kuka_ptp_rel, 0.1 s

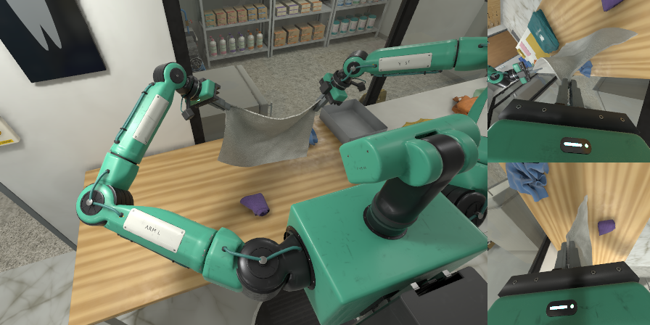R joints 144 38 -140 107 -46 45 -47, 595 -172 395, 26 37 -89, -97 8 -24, 3. L joints 96 53 -67 97 124 -79 -166, 586 187 490, 7 -72 -69, 60 58 -55, 5. Torso joints 675. Base. Camera -103 331 990, 64 -19 -74, -31 -95 -2

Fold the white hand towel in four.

R: PTP_REL {A1 0.07, A2 0.06, A3 1.32, A4 -0.67, A5 -1.04, A6 2.90, A7 0.32}
R: GRIP(3.6)
L: PTP_REL {A1 -3.53, A2 -0.53, A3 3.77, A4 -0.21, A5 -0.46, A6 -1.12, A7 -2.18}
L: GRIP(6.8)
